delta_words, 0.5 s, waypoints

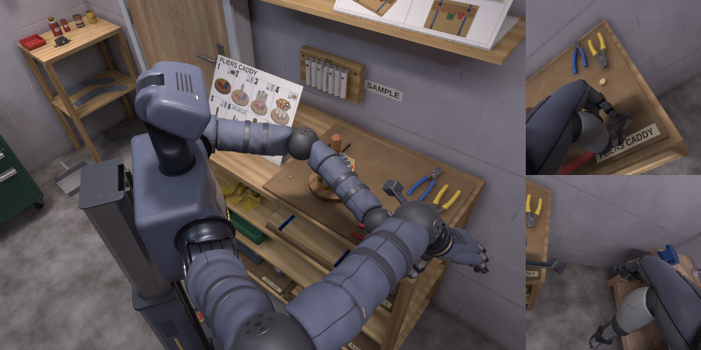R 291 698 420, 0 100 0, 96 0 27, 96, tips 15 -12 123, 21 106 124, 4 106 125, -13 107 122, -28 104 102. L 303 957 638, 6 100 -6, -66 -1 -75, 10, tips 15 -29 125, 15 -64 125, 6 -44 67, -10 -40 59, -21 -40 54. Base. Camera 1004, -6 70 71, 100 9 0

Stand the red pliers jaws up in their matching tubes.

R left 1 L left 46 up 86 away 39 tipaway 11 tipleft 12 close 10t501491498i501508498m500500499r500498498l500499499 B500500500
